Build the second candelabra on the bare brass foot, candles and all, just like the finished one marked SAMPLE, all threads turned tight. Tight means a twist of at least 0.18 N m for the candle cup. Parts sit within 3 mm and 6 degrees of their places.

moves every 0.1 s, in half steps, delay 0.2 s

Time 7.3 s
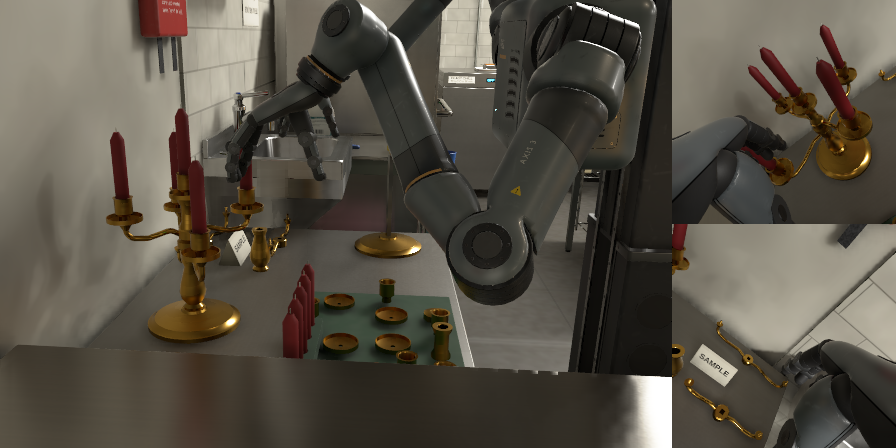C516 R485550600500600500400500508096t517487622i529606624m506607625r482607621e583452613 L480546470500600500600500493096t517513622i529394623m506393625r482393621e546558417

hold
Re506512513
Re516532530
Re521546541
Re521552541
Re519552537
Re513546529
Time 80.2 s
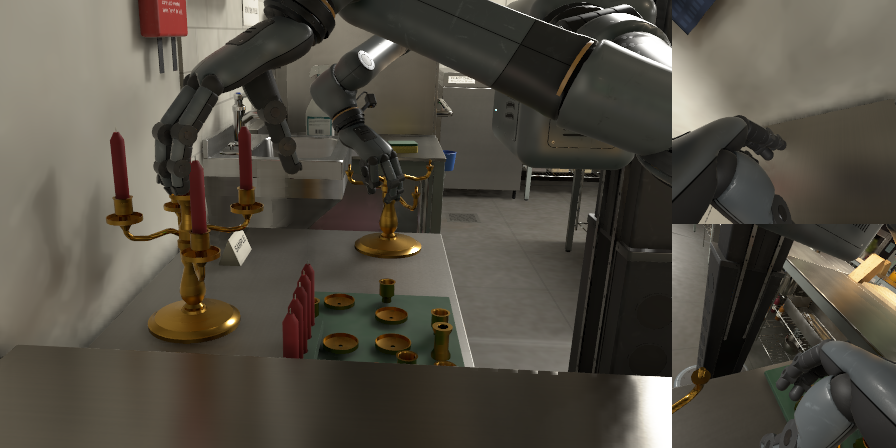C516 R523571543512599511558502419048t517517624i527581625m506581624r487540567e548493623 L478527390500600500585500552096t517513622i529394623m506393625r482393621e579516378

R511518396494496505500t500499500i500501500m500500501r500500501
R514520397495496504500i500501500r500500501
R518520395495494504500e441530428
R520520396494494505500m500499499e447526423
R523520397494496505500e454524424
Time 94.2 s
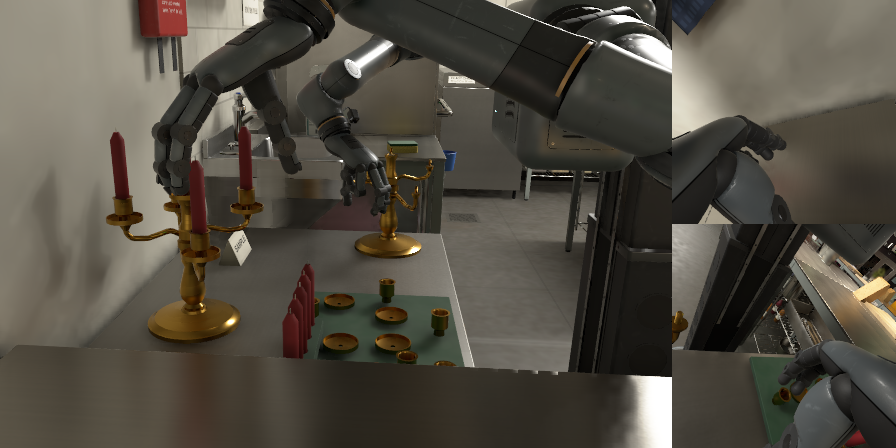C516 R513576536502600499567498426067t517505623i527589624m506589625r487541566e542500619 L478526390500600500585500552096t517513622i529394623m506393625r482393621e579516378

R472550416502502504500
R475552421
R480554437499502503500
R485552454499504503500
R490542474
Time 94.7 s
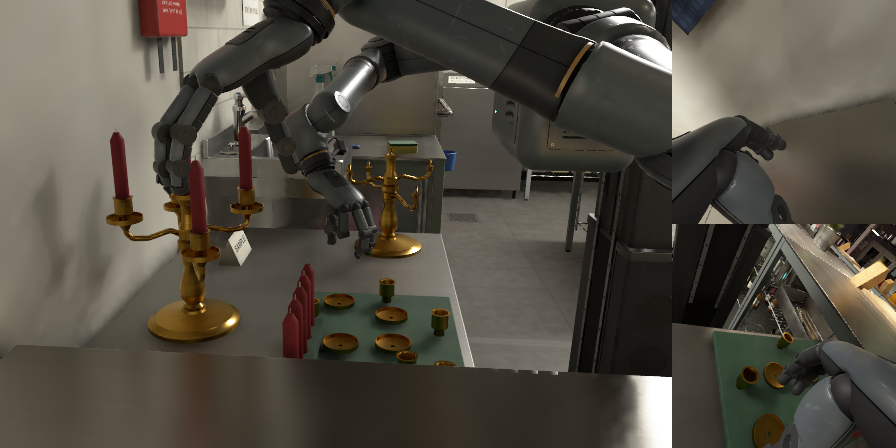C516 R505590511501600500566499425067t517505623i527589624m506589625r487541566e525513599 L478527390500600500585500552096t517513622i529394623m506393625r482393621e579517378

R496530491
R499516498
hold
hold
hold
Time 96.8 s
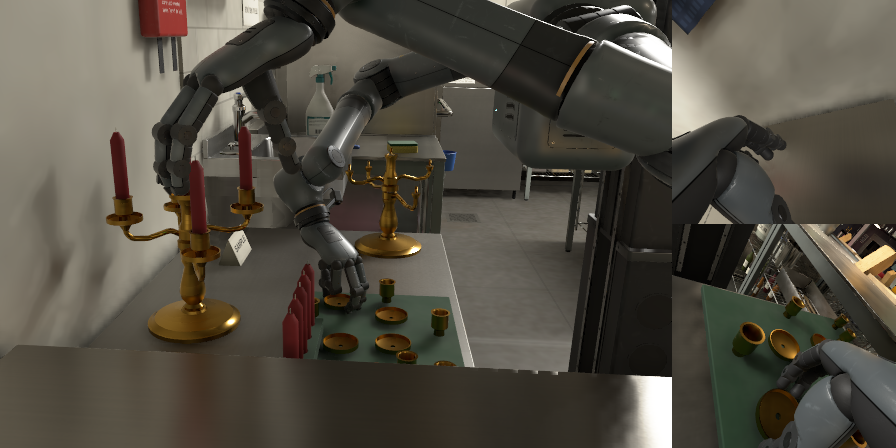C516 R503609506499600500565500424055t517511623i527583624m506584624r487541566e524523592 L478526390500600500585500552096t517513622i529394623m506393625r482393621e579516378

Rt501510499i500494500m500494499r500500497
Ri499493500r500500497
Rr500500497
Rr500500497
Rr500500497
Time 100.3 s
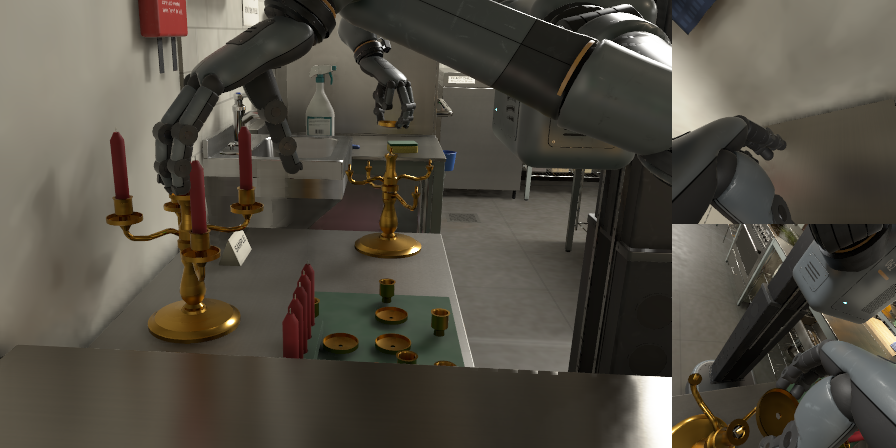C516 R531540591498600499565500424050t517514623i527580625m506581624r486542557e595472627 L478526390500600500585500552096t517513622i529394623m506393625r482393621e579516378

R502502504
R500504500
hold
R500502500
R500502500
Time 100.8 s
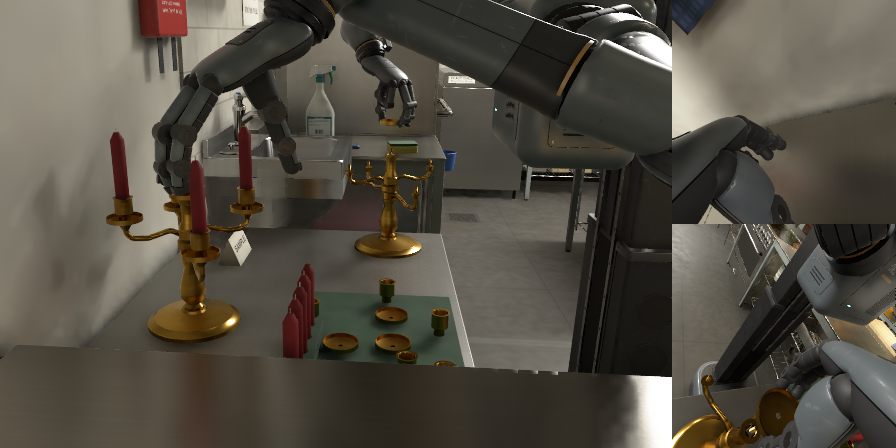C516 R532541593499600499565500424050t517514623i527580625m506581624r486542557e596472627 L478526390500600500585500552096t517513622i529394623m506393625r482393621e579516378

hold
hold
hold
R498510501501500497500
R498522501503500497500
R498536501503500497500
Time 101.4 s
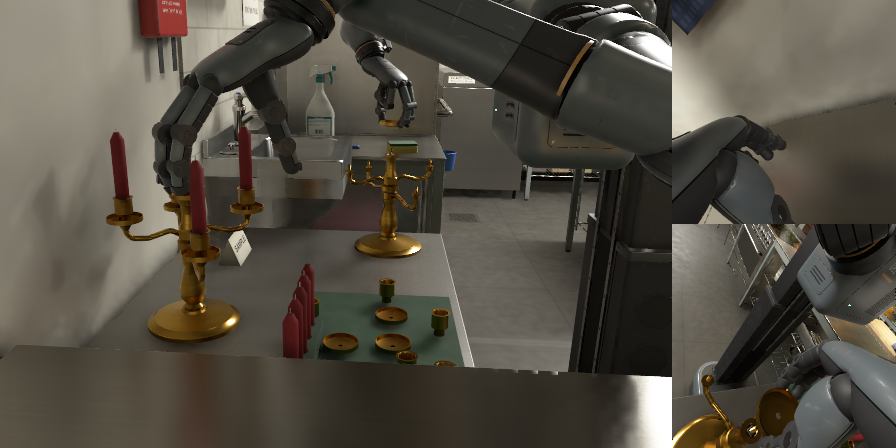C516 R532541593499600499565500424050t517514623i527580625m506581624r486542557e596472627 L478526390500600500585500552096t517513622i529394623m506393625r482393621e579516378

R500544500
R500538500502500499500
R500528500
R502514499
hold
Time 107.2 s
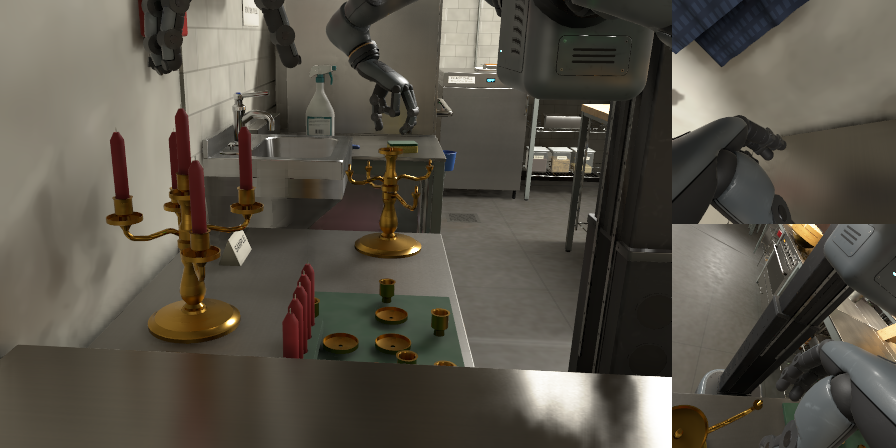C516 R529545566501600501583500445046t517516623i526578625m506578624r487540567e564464629 L478501390500600500585500552096t517513622i529394623m506393625r482393621e579491378

R492556407499480503500t500502500i500498500m500498500
R494558410498480501500t500499500i500499500m500499500
R495560412498480501500t500499500e421562439
R493562413498478501500t500499500m500501500r500499500e426558431
R494564415497478503500e436558424
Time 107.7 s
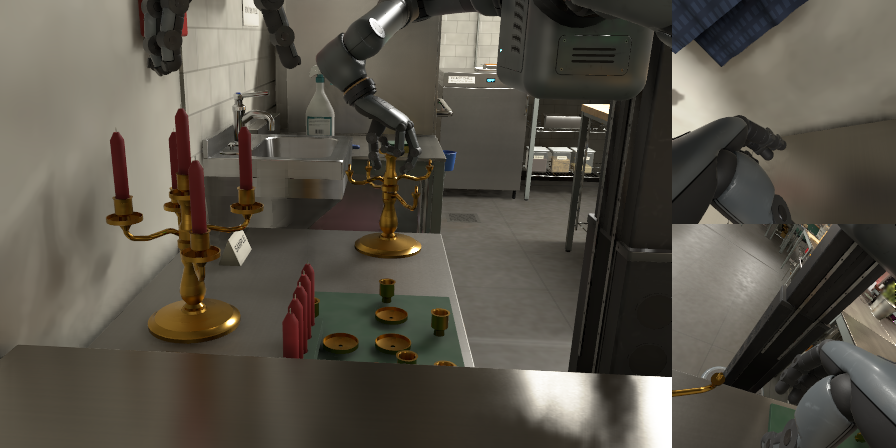C516 R527559543501600501592500461041t517518624i526575625m506575624r487541567e543480620 L478502390500600500585500552096t517513622i529394623m506393625r482393621e579491378

R495568418497480503500t500501500e448560420
R495576423498480501500e457562416
R495578432498480501500e466554417
R495574447498484501500
R497564464499486503500
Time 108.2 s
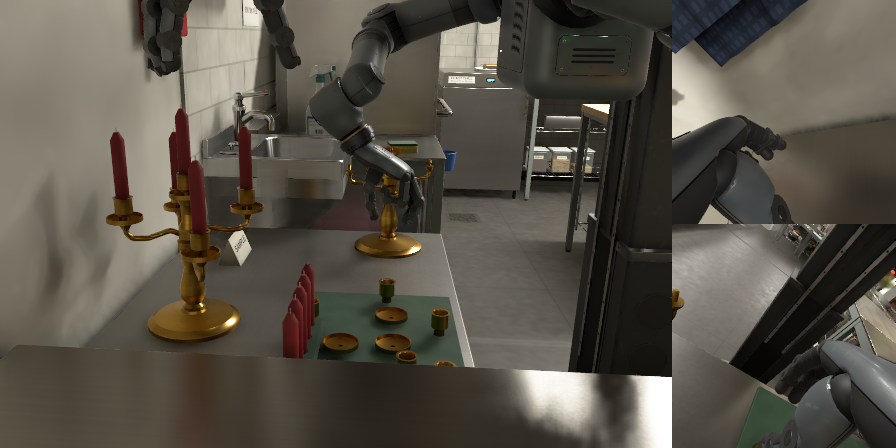C516 R526580518501600500598499482041t517518624i526576625m506576624r487540567e525499593 L478502390500600500585500552096t517513622i529394623m506393625r482393621e579491378

R498550481499490503500
R498536492498494501500
R500518500498498501500
hold
R500500500
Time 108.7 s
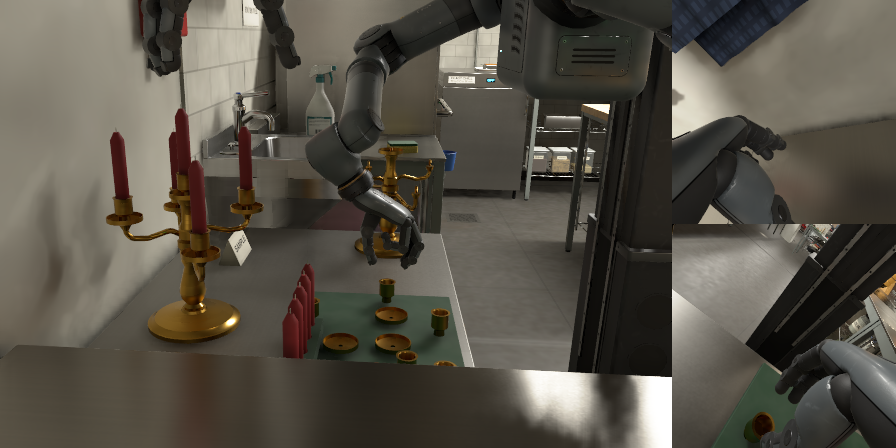C516 R525594510500600499600500492041t517518624i526576625m506576624r487540567e524506584 L478502390500600500585500552096t517513622i529394623m506393625r482393621e579491378

hold
hold
R500506500
R500516500
R500528500
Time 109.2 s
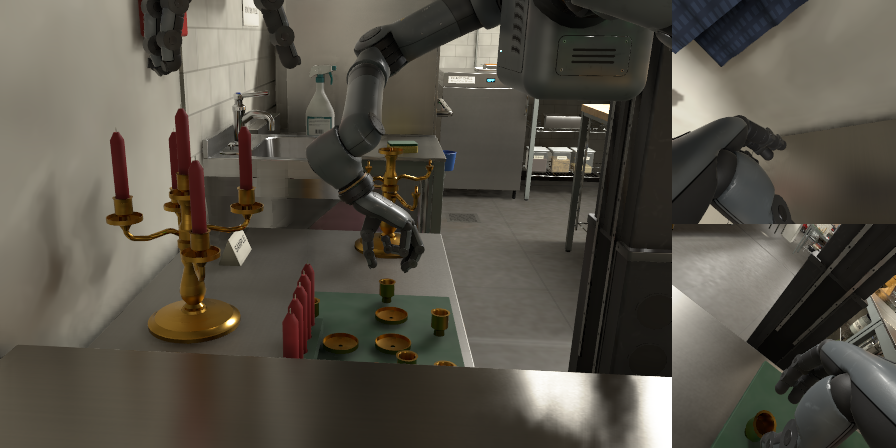C516 R525594510500600499600500492041t517518624i526576625m506576624r487540567e524507584 L478502390500600500585500552096t517513622i529394623m506393625r482393621e579491378

R500536500
R500538500
R500532500t500501500i500499500m500498500
R500522500t500504500i500498500r500500499
R500514500t500501500i500499500r500501500
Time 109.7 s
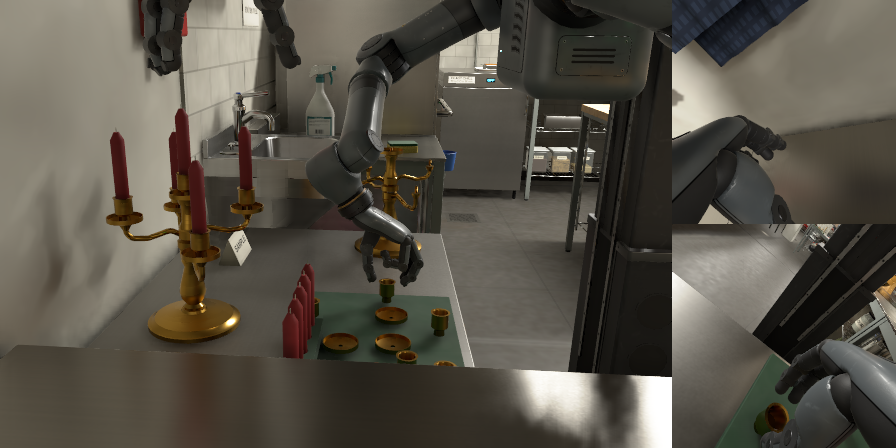C516 R525603510500600499600500492041t517518624i526576625m506576624r487540567e525511581 L478502390500600500585500552096t517513622i529394623m506393625r482393621e579491378

R500508500
hold
hold
Rt500502500i500497500m500498500
Rt500508500i499491500m500492500
Rt500511500i499488500m500488500
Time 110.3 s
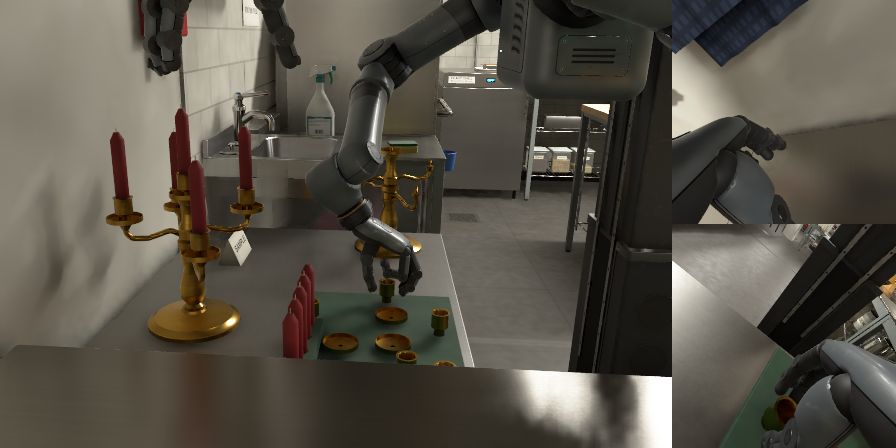C516 R525605510500600499600500492038t517519624i526574625m506574624r487541567e526512580 L478502390500600500585500552096t517513622i529394623m506393625r482393621e579491378

Rt500511500i499494500m500490500
Rt500498500i500495500m500495500
Rt500503499i500497499m500499499
Rt501509497i500495498m500498498r500500497
Rt502517496i500494498m500496498
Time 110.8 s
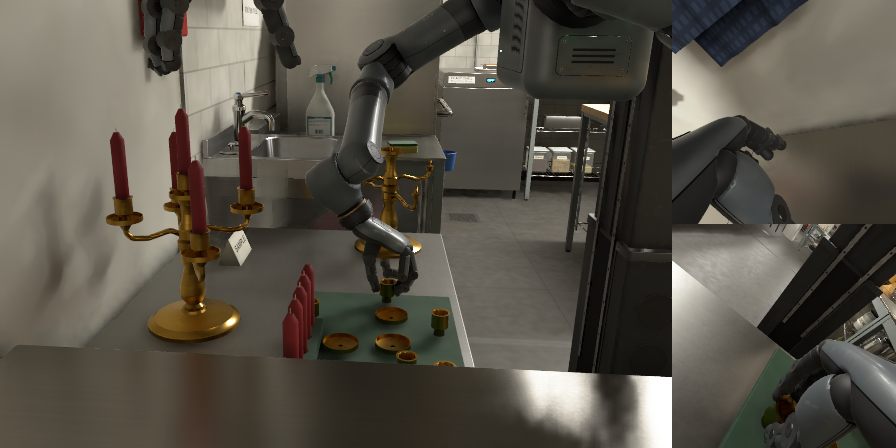C516 R525605510500600499600500492023t517524624i525564625m506564625r487541567e526512580 L478502390500600500585500552096t517513622i529394623m506393625r482393621e579491378

Rm500495498r500500497
Ri499492498m500493498r500500497
Rr500500497
Rr500500497
Rr500500497
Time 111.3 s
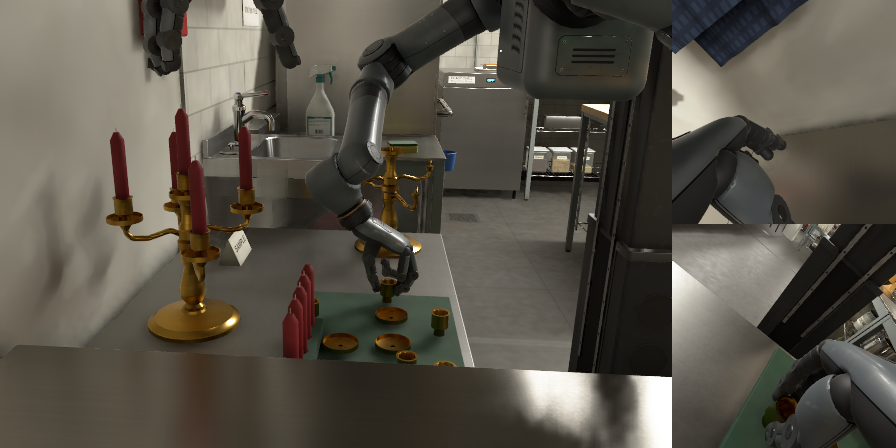C516 R525606510500600499600500492020t517528623i525564625m506565624r487541563e526512580 L478502390500600500585500552096t517513622i529394623m506393625r482393621e579491378

R500498500
R500490500t501514496r500501497
R501478502
R500462504
R500448509500498500500r500501499e490468520
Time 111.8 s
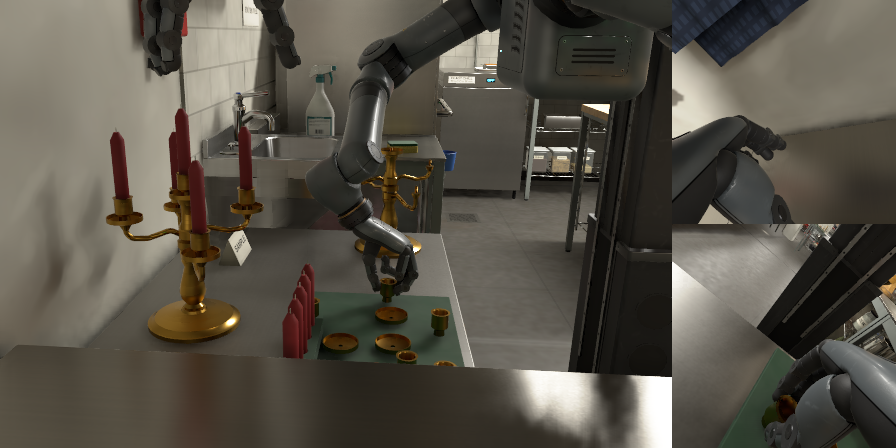C516 R525604510500600499600500492020t517527623i525564625m506564625r487541558e526511581 L478502390500600500585500552096t517513622i529394623m506393625r482393621e579491378

R501434522500496500500e491458533
R503426536500496500500e498454547
R505424553500494500500e505450559
R507424567499494498500e512446565
R507426576501492497500
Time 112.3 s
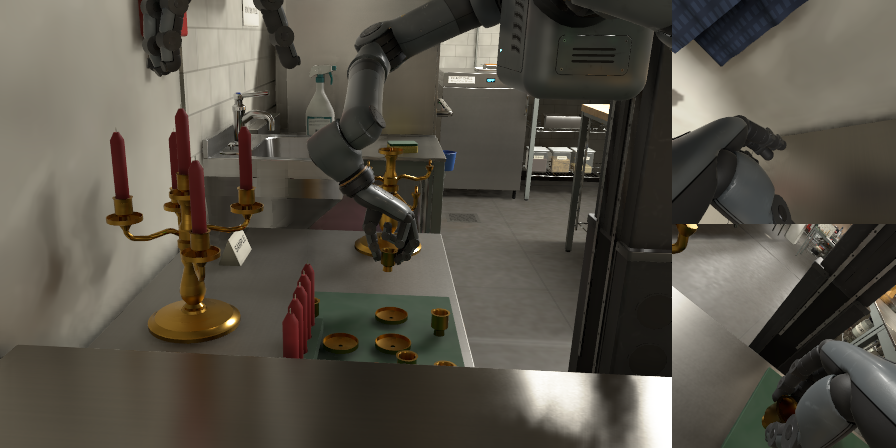C516 R525589515499600499600501494020t516527623i525564625m506564625r486543557e524503589 L478502389500600500585500552096t517513622i529394623m506393625r482393621e579491378

R506432581501492497500
R506438585502494499500
R507442587502494499500
R508444589502492499500
R507446591502492499500
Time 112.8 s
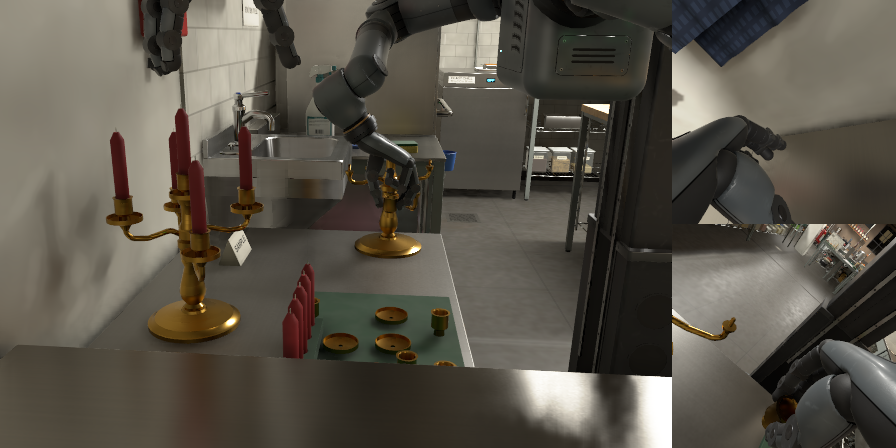C516 R527570535499600498600501501020t516527623i525564625m506564625r486543557e531488608 L478502390500600500585500552096t517513622i529394623m506393625r482393621e579491378

R506448594501492497500e560440554
R506450594499492498500e564438543
R508454593502492499500e571446540
R507456596502492499500
R507458596501492497500
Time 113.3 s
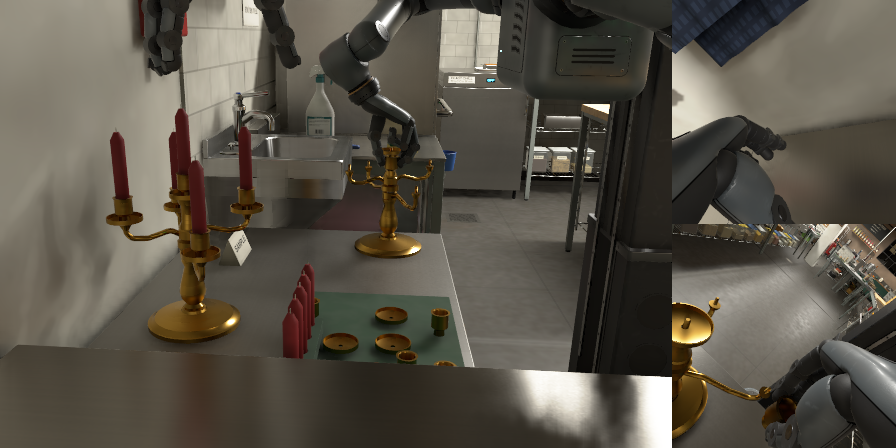C516 R529554563499600498600501509020t516527623i525564625m506564625r486543557e552469625 L478501390500600500585500552096t517513622i529394623m506393625r482393621e579491378

R508460593502492499500
R507468583502494499500
R505476568502494499500
R502486547502494499500t503514496m500493497
R501494530502496499500
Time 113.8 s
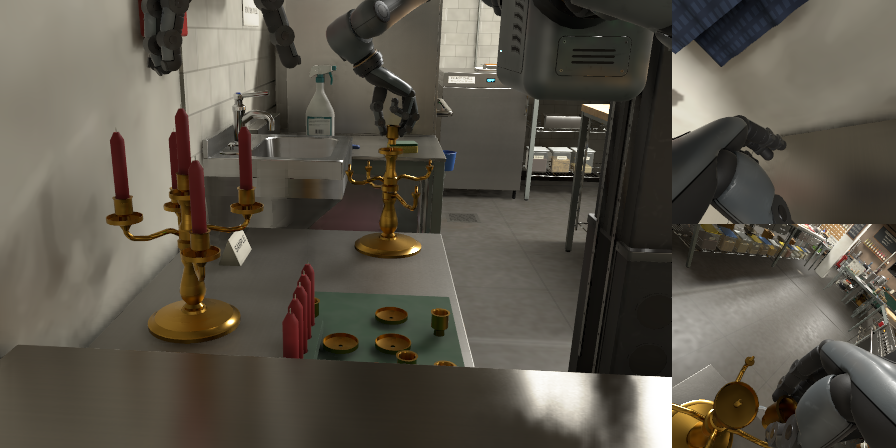C516 R531544587499600498599501515020t516527623i525564625m506564625r486543557e571460630 L478501390500600500585500552096t517513622i529394623m506393625r482393621e579491378

R500500515
R500502504500498500500 L500500500
R500504500
hold
R500502500
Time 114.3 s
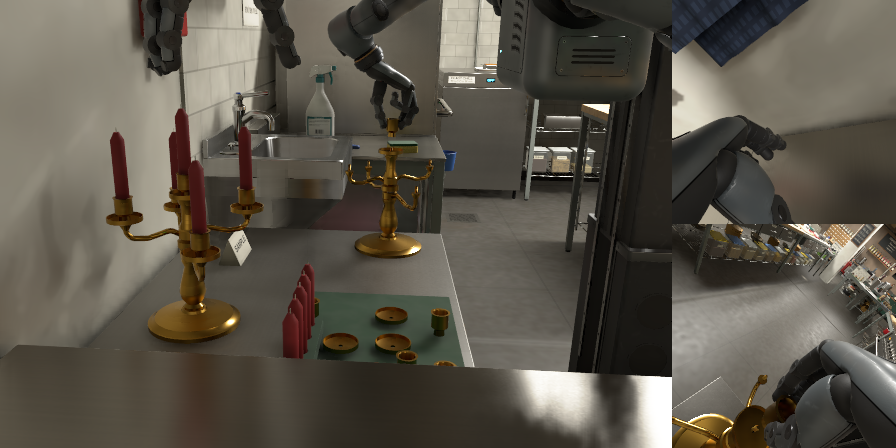C516 R531543593500600498598501518020t517527623i525564625m506564624r486543557e573459630 L478501390500600500585500552096t517513622i529394623m506393625r482393621e579491378

hold
hold
hold
R497510499502500495500
R495518498503500492500
R496522500501500493500
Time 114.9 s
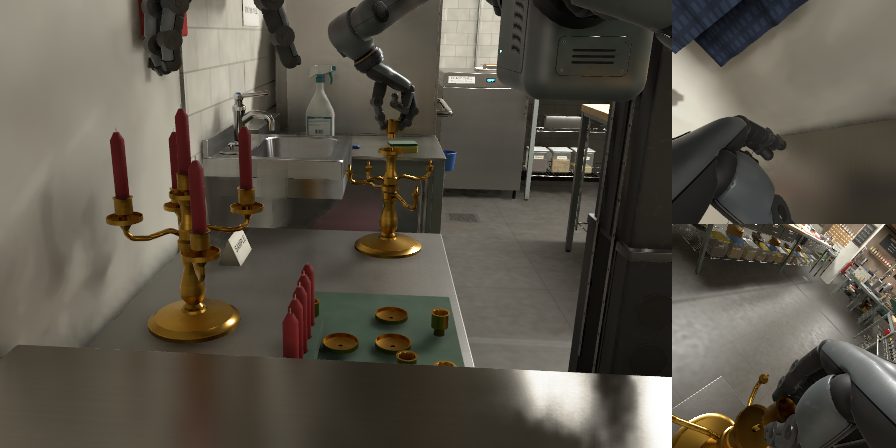C516 R531544593500600499598500518020t517527623i525564625m506564624r486543557e571460630 L478501390500600500585500552096t517513622i529394623m506393625r482393621e579491378

R498520501501500497500
R500512500
Rt501514497
hold
hold
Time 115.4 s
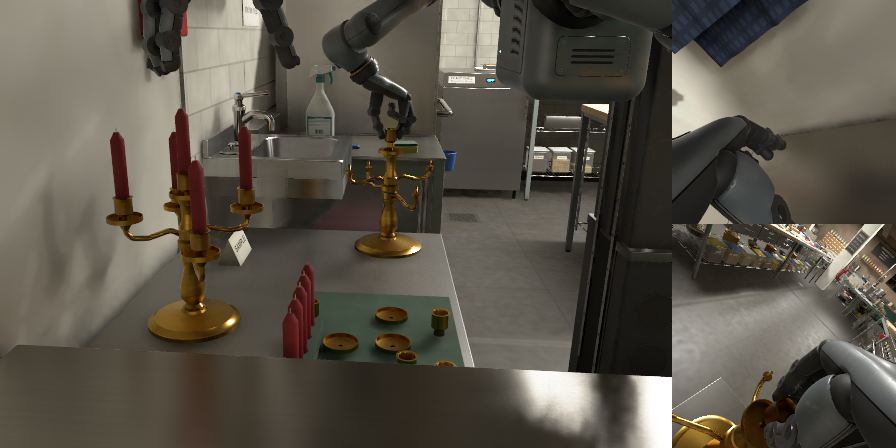C516 R531549593504600500598496518020t517527623i525564625m506564624r486543557e568463630 L478502390500600500585500552096t517513622i529394623m506393625r482393621e579491378

R500506500
R500512500
R502514499
R502514499
hold
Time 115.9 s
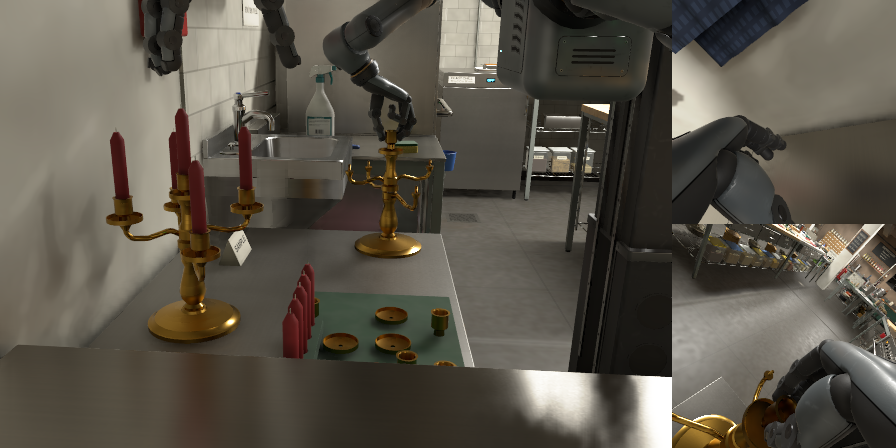C516 R531550592504600500598496518020t517527624i525564625m506564624r486543557e568463630 L478501390500600500585500552096t517513622i529394623m506393625r482393621e579491378

R500502500
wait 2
Rt501511497i500494498m500495498
Rt500504499i500498499m500498499
Rt500499500i500501500m500501500
Rt500499500i500501500m500501500
Rt500498500i500502500m500502500
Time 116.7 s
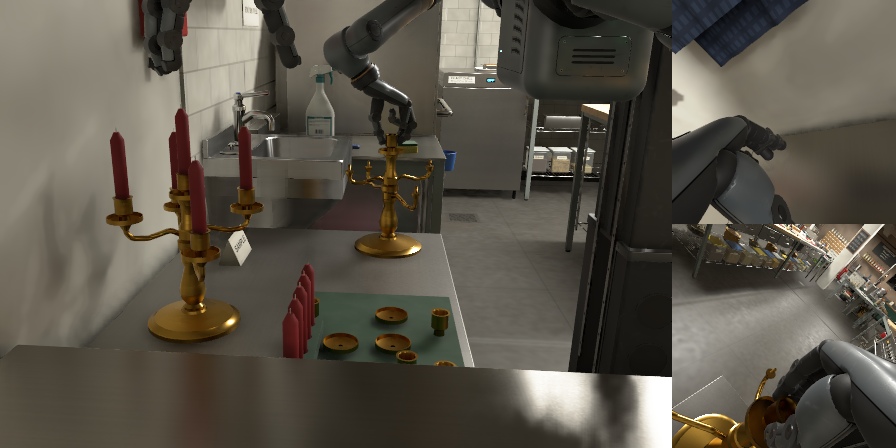C516 R531552592504600500598496518024t517525624i525566625m506566624r486543557e567464630 L478501390500600500585500552096t517513622i529394623m506393625r482393621e579491378

Rt500498500i500502500m500502500
Rt500495500i501507500m500506500r500499502
Rt500495500i501508500m500507500r500499505
R500500500i501506500r500499505
Ri500502500r500499506
Rr500499505
Rr500499504
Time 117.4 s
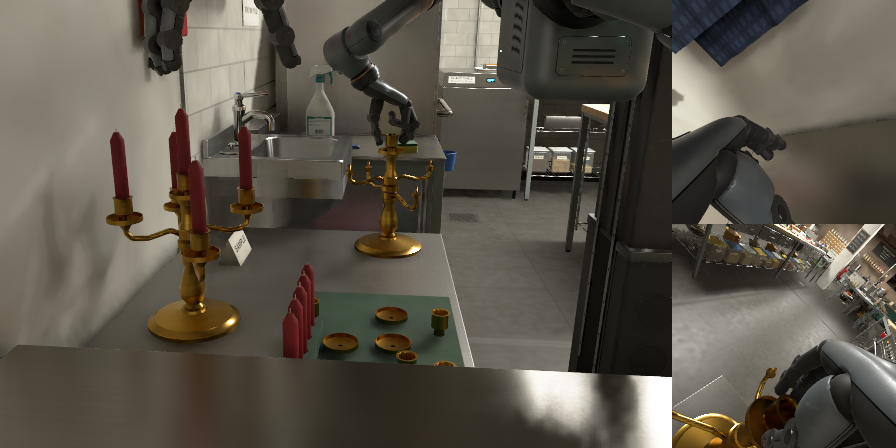C516 R531552592504600500598496518037t517520624i526574625m506573624r487541562e567464630 L478501390500600500585500552096t517513622i529394623m506393625r482393621e579491378

hold
hold
R500488500
R500474500500502500500t500498500i500502500m500502500
R494458496505508502500
R490448493511514504500m500502500
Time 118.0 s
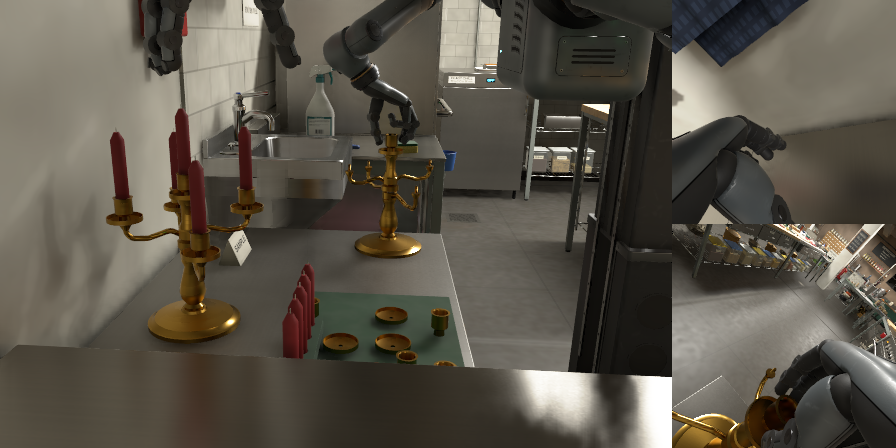C516 R531550592504600500598496518038t517520624i526574625m506574624r487540566e568463630 L478501390500600500585500552096t517513622i529394623m506393625r482393621e579491378

R491456491515520504500
R494474487520526504500
R503490488522526505500
R514498491520522504500e497494499
R514500496510514502500e502492499
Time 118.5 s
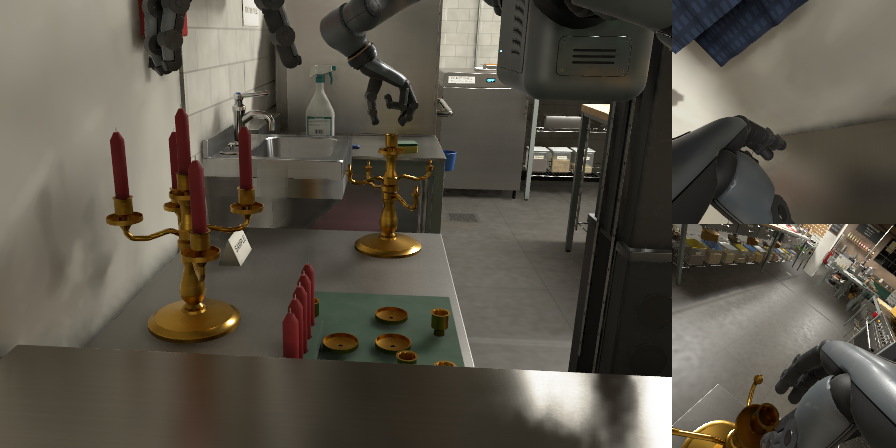C516 R529540590501599513600499500041t516518624i526576625m506576624r487540566e568461629 L478501390500600500585500552096t517513622i529394623m506393625r482393621e579491378

hold
hold
hold
hold
hold
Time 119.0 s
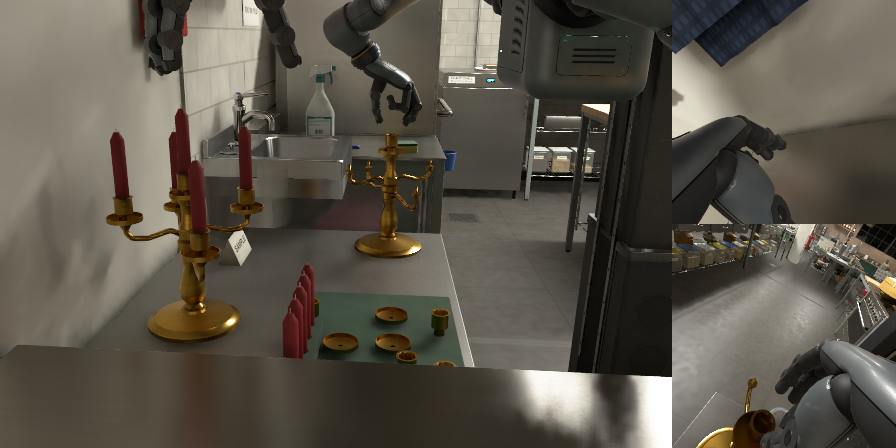C516 R531540590501598519600501492041t516518624i526576625m506576624r487540566e568460629 L478501390500600500585500552096t517513622i529394623m506393625r482393621e579491378

R499510503t500503500i500499500m500499500
R500522504t501508499i500496499m500497499r500500499
R502536508t500503500i500499500m500499500r500500501
R501546511t500499500i500499500m500499500r500500501
R500540509
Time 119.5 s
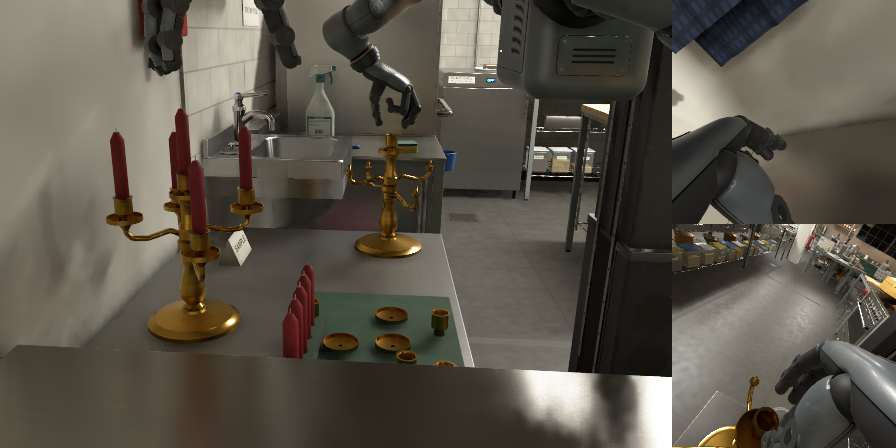C516 R531543591501598519600500492035t517522623i526573624m506574624r487540566e567461629 L478501390500600500585500552096t517513622i529394623m506393625r482393621e579491378

R501528506
R502514504
hold
hold
hold
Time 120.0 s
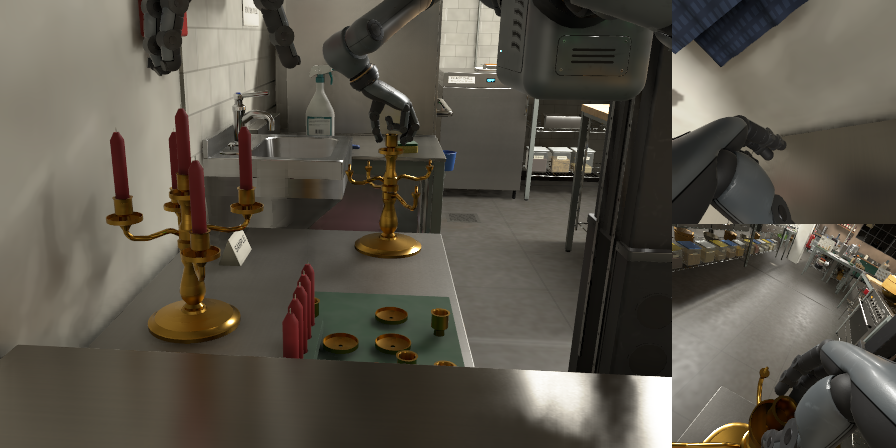C516 R531551593501598519600500492037t517520623i526574625m506574624r487540567e566464630 L478501390500600500585500552096t517513622i529394623m506393625r482393621e579491378

R500500500500484500500t500501500i500499500m500498500
R500500500502468499500t500504500i500498500m500499500r500500499
R502498499502462499500t500501500i500499500m500499500
R502498499500466500500t500504500i500498500m500498500
R502498499500480500500t500499500i500500501m500500501
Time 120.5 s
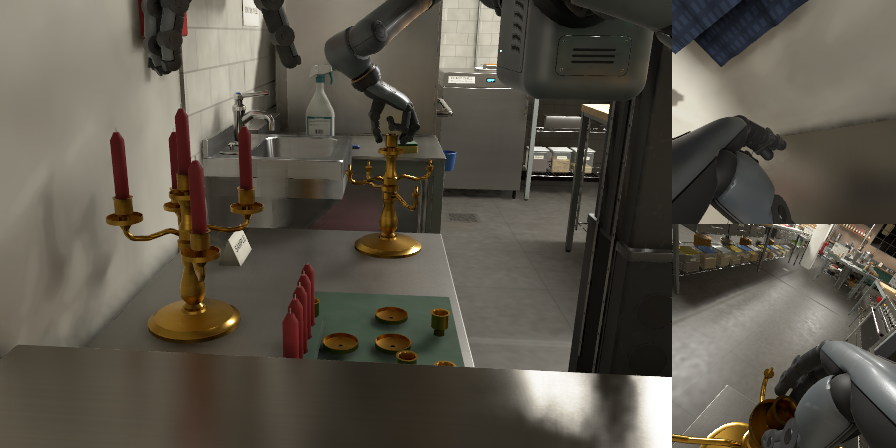C516 R531551593499598520600500504035t517521623i526573625m506573624r487540567e565465629 L478501390500600500585500552096t517513622i529394623m506393625r482393621e579491378

Ri500501500r500500501
R500500500500498500500i500501500m500501500
hold
Rt500503500i500497500m500496500
Rt500508500i499495500m500492500
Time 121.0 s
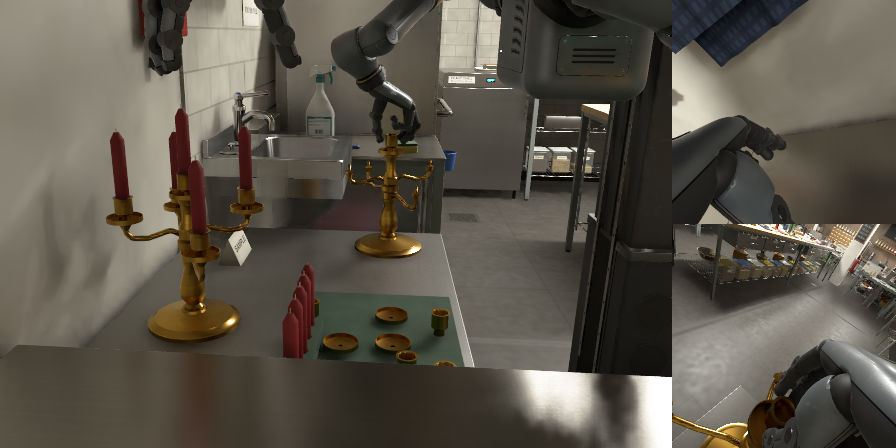C516 R531551592496598519598500520034t517522624i526572625m506572625r487540567e564465629 L478501390500600500585500552096t517513622i529394623m506393625r482393621e579491378

R500502500t500505500i499495500m500495500
Rt500504500i499494500m500494500
Rt500499500i499494500m500499500
Rt500503499i500499499m500498499r500500499
Rt501509498i500498499m500496498r500500497
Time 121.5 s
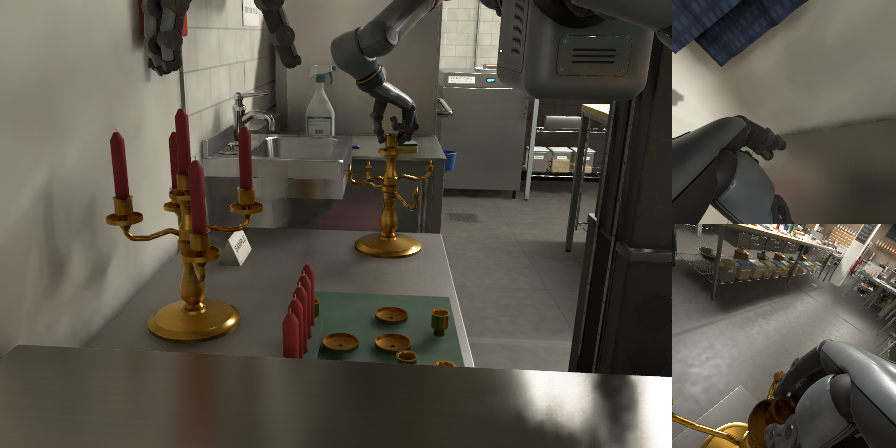C516 R531551592496598520598500520024t517526624i525567625m506566625r487540567e564465629 L478501390500600500585500552096t517513622i529394623m506393625r482393621e579491378

Rt501512497i500497498m500495498
Rr500500497
Ri500495499m500494498r500500497
Rr500500497
Rr500500497
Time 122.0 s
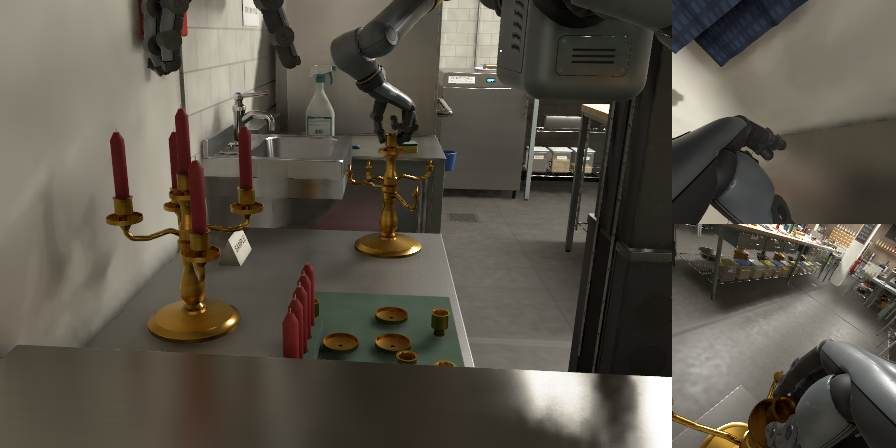C516 R531551592496598519598500520021t517528623i525566624m506566624r487540563e564465629 L478502390500600500585500552096t517513622i529394623m506393625r482393621e579491378

R501500502500504500500r500500497
R500500500500526500500
R500500500500550500500r500501498
R499500503500574500500
R499500503500590500500
